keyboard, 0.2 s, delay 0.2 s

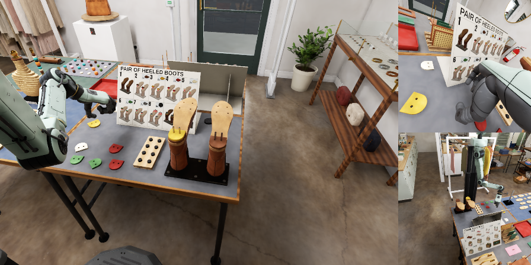R -448 601 831, -5 99 9, 86 -1 51, 36, tips 20 18 137, 20 95 139, 8 52 89, -13 48 79. Base. Camera 714, 0 65 76, 100 -1 0

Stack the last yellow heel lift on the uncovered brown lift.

> a33 f18 w22 i1 q3 j1
